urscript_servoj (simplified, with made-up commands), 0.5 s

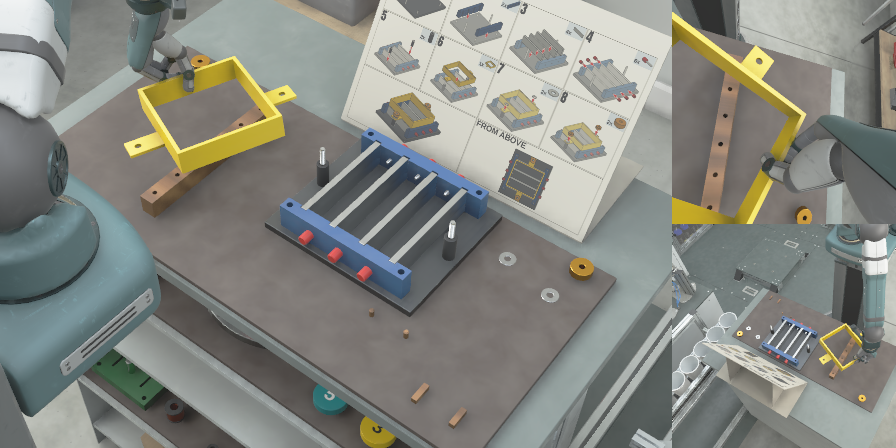R joints -35 57 89 31 -109, 528 284 107, 52 -33 -79, -62 49 -62, 0, tips 39 50 116, 21 42 117, 5 40 64. Torso joints 836. Base. Camera -243 -623 1079, 52 42 -74, 63 -78 0
servoj([-0.6130, 0.9933, 1.5472, 0.5455, -1.9026])
rq_move(255)
set_thumb([0.039, 0.050, 0.116])
set_index([0.021, 0.042, 0.117])
set_middle([0.005, 0.040, 0.064])
set_torso([0.836])
set_base([0.000, 0.000, 0.0000])

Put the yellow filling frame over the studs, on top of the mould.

servoj([-0.3728, 0.9420, 1.6312, 0.4690, -1.7418])
set_thumb([0.019, 0.060, 0.114])
set_index([0.019, 0.033, 0.111])
